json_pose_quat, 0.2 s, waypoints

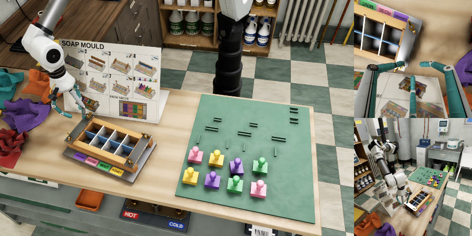R -131 -794 85, 0 0 -100, -99 -15 0, 48, tips 0 -35 200, 25 14 200, -25 14 200. Base. Camera 707 -1007 914, -49 42 -76, 70 71 -6
{"arm": {"position": [-0.131, -0.794, 0.085], "rotation": [0.002, -0.760, 0.650, 0.001], "gripper": 0.048, "thumb": [0.000, -0.035, 0.200], "index": [0.025, 0.014, 0.200], "middle": [-0.025, 0.014, 0.200]}, "base": [0.000, 0.000, 0.000]}

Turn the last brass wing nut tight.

{"arm": {"position": [-0.145, -0.771, 0.085], "rotation": [-0.001, -0.759, 0.651, 0.001], "gripper": 0.045, "thumb": [0.000, -0.029, 0.199], "middle": [-0.025, 0.015, 0.200]}}
